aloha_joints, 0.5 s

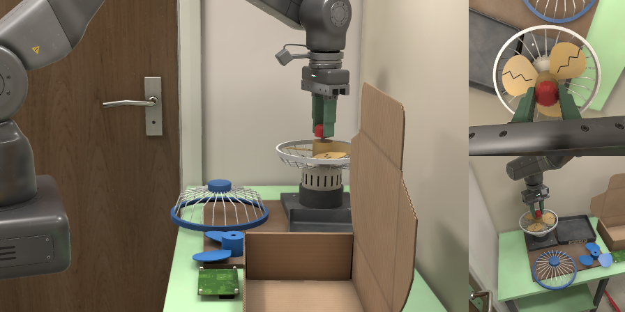R joints -15 54 60 0 65 -167, 686 101 181, 0 0 -100, -3 100 0, 32. Torso joints 466. Camera 104 -1015 416, 33 92 -23, 94 -33 0
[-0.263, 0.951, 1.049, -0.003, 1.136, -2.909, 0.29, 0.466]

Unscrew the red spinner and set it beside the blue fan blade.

[-0.263, 0.934, 1.042, -0.003, 1.159, -2.908, 0.21, 0.466]
